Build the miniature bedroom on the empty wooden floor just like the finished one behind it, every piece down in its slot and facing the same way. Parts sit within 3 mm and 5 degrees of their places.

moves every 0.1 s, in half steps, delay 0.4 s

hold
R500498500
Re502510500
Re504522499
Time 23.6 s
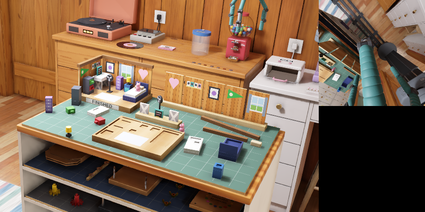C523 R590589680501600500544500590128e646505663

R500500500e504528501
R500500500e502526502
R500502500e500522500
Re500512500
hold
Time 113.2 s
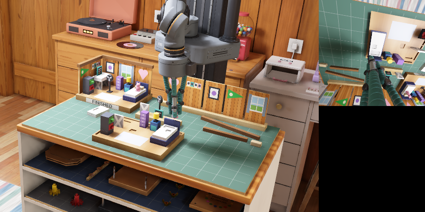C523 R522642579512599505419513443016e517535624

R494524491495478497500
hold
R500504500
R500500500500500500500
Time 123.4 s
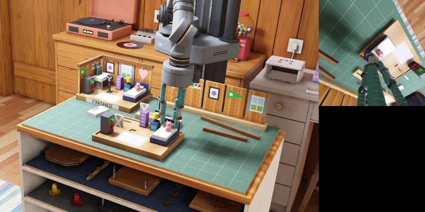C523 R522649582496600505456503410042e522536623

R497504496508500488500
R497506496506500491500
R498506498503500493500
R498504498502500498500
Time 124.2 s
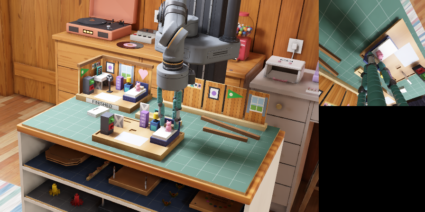C523 R521650581506599512457514411042e518542620

R500502500500500500509
hold
hold
hold
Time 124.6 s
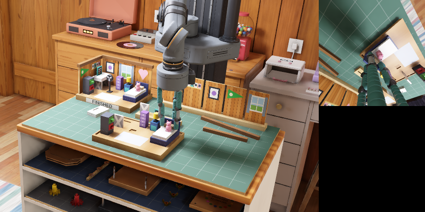C523 R521650581506599513457514411043e518542620

hold
R500494500
R500484500
R500462500
R500438500
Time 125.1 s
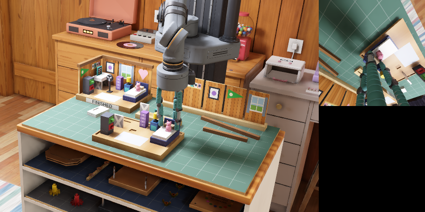C523 R521651582506599513457514411052e518542620

R503434518499500504475
R512452547498500511500
R519478572499500516500
R523500583499500518500e545450547
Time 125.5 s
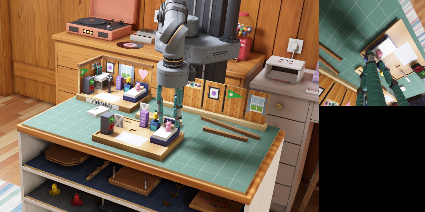C523 R521645581506599512457514411052e518538623

R520514580497500519500
R519518572499500516500
R514514558500498514500
R509510539500498510500
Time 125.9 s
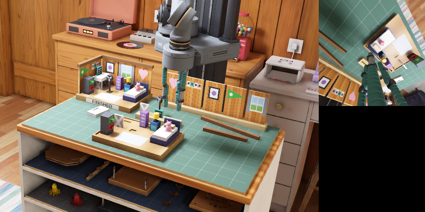C523 R524636592497599510456508411032e525525633

R506506521
hold
hold
hold
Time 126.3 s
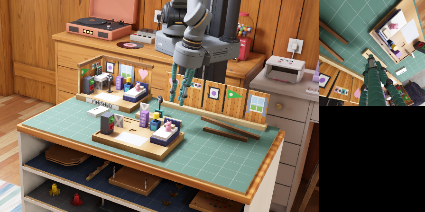C523 R527639607486599508456501410026e531521639

hold
B501499500
B504492500
B509479500
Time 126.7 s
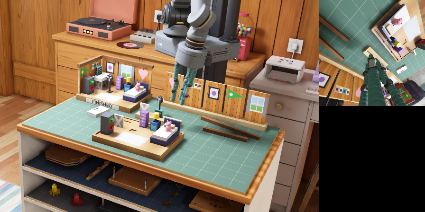C523 R528640608485598508456500410026e532521639

B515465500
B520455500
B522451501
B520453501
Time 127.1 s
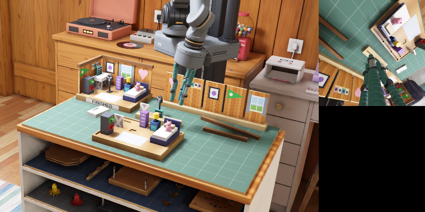C523 R525640610484598508456501410027e528521641

B517461500
B512474500
B505488500
hold
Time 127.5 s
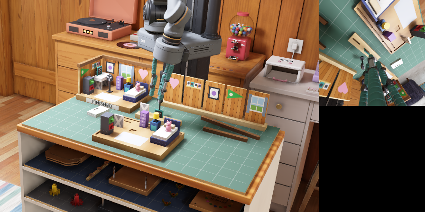C523 R504640620485598508456501410027e508521651

hold
hold
hold
hold
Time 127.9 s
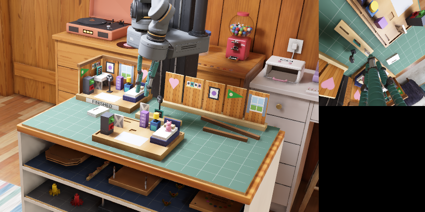C523 R497640623485599508456501410027e501521654

hold
hold
R500512500
R500524502
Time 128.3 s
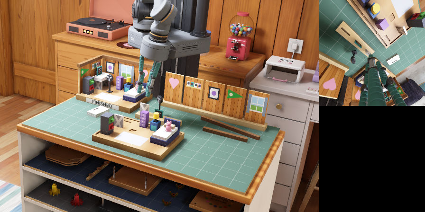C523 R497640623485598508456501410027e501521654

R502536500
R502544500
R502546500
R500544498
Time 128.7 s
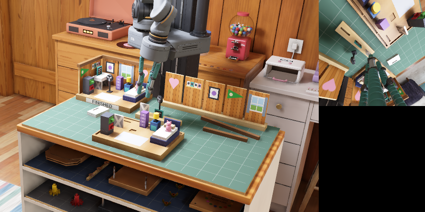C523 R497642623485598508457501410026e502522652

R500538498
R500530500498500498483
R500516500
R500506500500500500500
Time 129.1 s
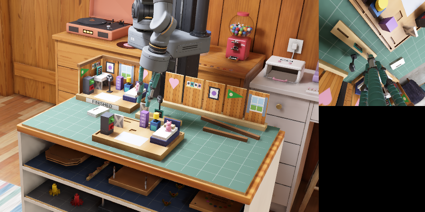C523 R498652623484598509456501410026e503528646

hold
hold
R500500500500500500496
R500498500500500500496
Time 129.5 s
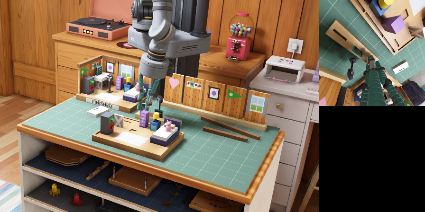C523 R498656623485599508456501410013e503530643

R500492500
R500486500
R500480502
R498474498
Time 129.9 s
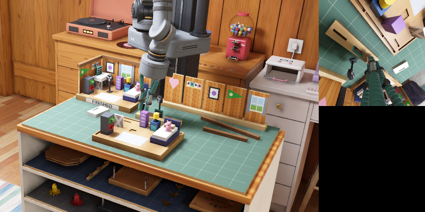C523 R498656623485598508456501410012e504530643

R489466486504500499500
R478464467508500499500
R464472445514500498500
R453484429518500497500
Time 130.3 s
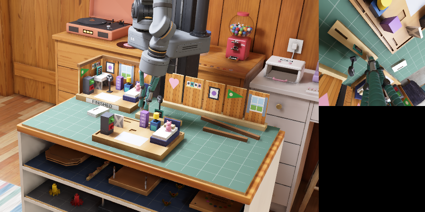C523 R498652623485599508456501410012e503527646

R450498424520500496500
R453506429518500497500
R464514445512500498500
R475520464506500499500
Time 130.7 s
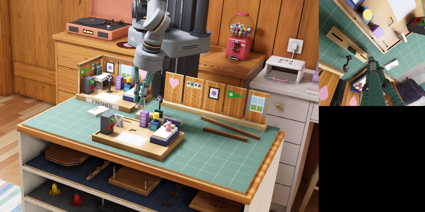C523 R491646612487598518457510411012e497532641

R486522480
R494520489502500502500
R497512494
hold
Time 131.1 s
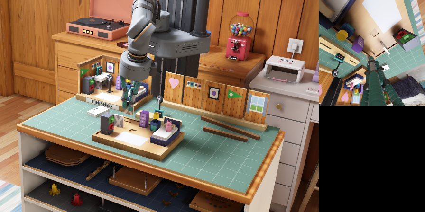C523 R483648600489595528457521412012e492546631

hold
hold
hold
hold
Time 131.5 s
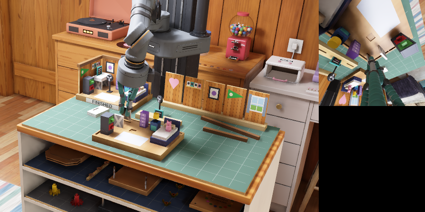C523 R482651599489595529457522413012e492550629

R500504500500500498500
R500508500
R500508500500498498500
R500506500
hold
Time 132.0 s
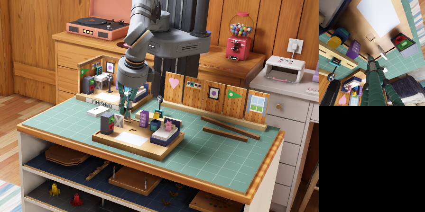C523 R482651599489595529457522413012e491550629

R502502498
R501500496
R501500496
R500502498492500501500
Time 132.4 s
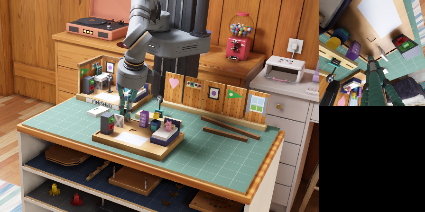C523 R482653599490595529458522412012e491551628

R500502502484500503500
R503502504482500503500
R503504504487500504500
R503504504486500502500
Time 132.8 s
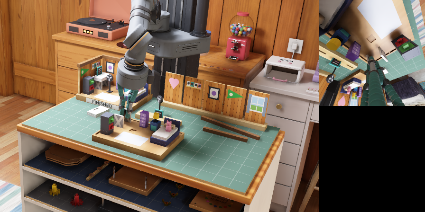C523 R482653599489596527458520412011e491550629

R501506506486500502500
R501512504490500502500
R501516504494500501500
hold
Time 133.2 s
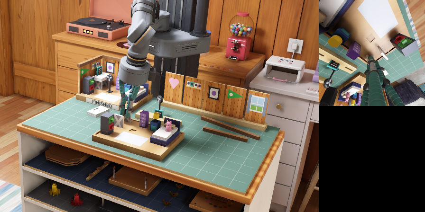C523 R482653600486598514457507410011e492541634

hold
hold
R500510502500500498500
R500504502
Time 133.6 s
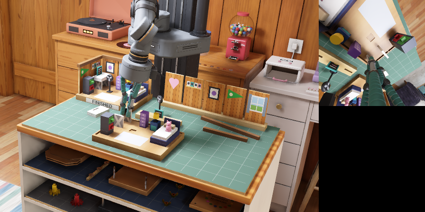C523 R483653601485599508457500410011e493538636

R500496502
R500490502
R498490500506502499500
R497494496512502498500
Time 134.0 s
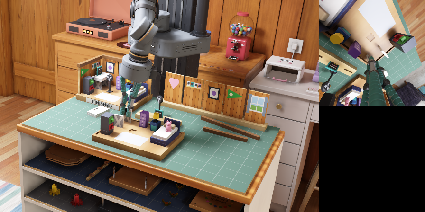C523 R483653601485599507458500409011e493537637

R497500492522500496500
R498502490528500495500
R499502492522500496500
R499502496514500498500
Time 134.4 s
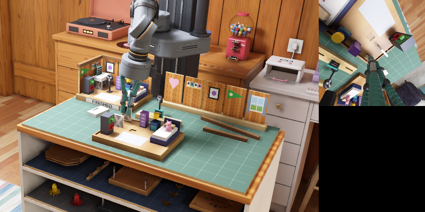C523 R482651601486598512457505410011e492538636

R500500500508500499500
hold
hold
hold
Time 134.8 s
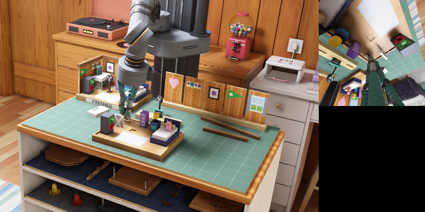C523 R482651599489595528457521412011e491549629

hold
R500504500
R500508500
R500510500498500500500
R500508500
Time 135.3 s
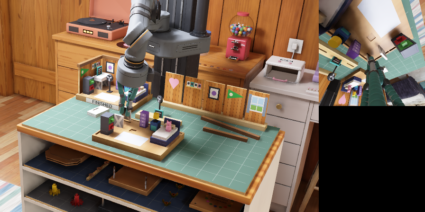C523 R482651599490595529457522412011e491550629

R500504498
hold
R501500496
hold
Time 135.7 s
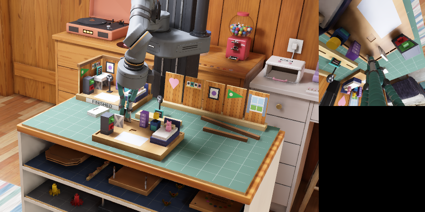C523 R482653599489595528457521412011e491551629

R502500498492500501500
R502502502486500502500
R502502502482500503500
R503502504484500503500
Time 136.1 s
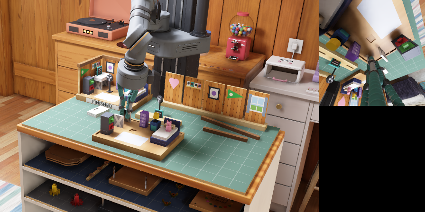C523 R482653599489595529457522412011e491551628

R502504502486500500500
R502506502486500500500
R500508502488500502500
R502510502490500502500
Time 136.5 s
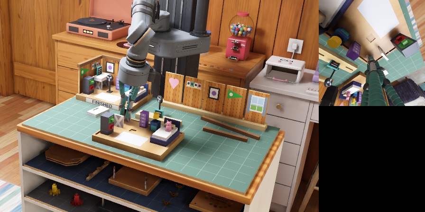C523 R482653600487598517457510410011e492543633

hold
hold
hold
R500502500500500500510
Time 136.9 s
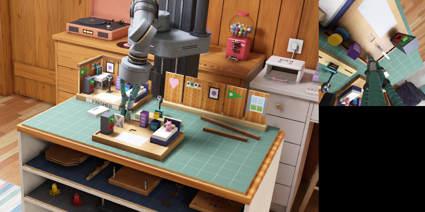C523 R483654601486599508457501410011e492539636

hold
hold
R500500500
R500494500
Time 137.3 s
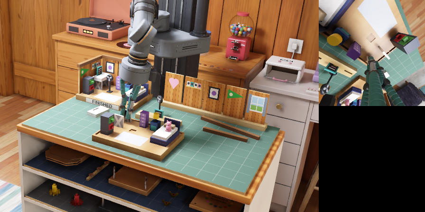C523 R483655601486599508457501410013e492539636

R500486500
R500470502
R500450502
R484446515498512498540
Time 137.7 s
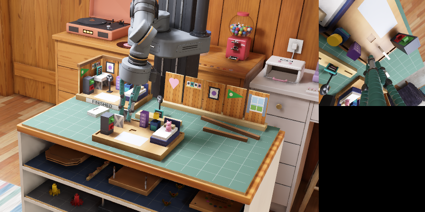C523 R483654601486599508457501410022e492538636

R457462542493532497540
R432490565491548494540
R422514573490556490540
R425532570490556490540
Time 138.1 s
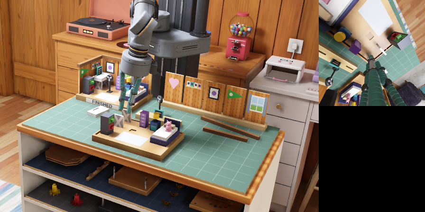C523 R482645602486599507454500411022e491533641

R430542565492554489535
R446546552494542491500
R462546535497528494500
R479542520497516496500
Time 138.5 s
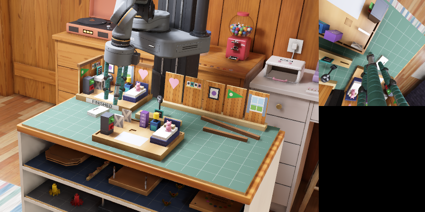C523 R466647616494600503423498436051e477526650

R491532508
R498520502500502500500
hold
hold
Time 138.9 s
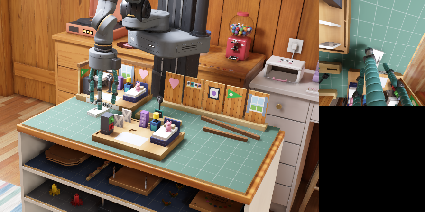C523 R457657625500600500410500456077e466530650

hold
hold
hold
R500508502
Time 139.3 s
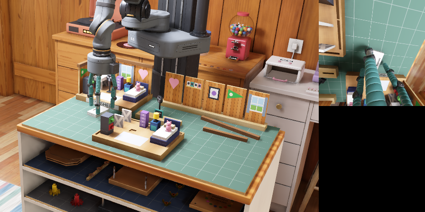C523 R457659625500600500410500457077e465531649

R500518502
R500522500
R500520498500500500481
R500512500
R500504500
R500502500
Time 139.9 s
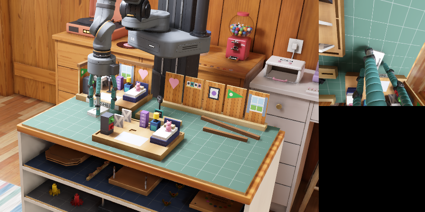C523 R457662625500600500410500457077e464533647

hold
hold
R500500500500500500493
R500490500500500500504
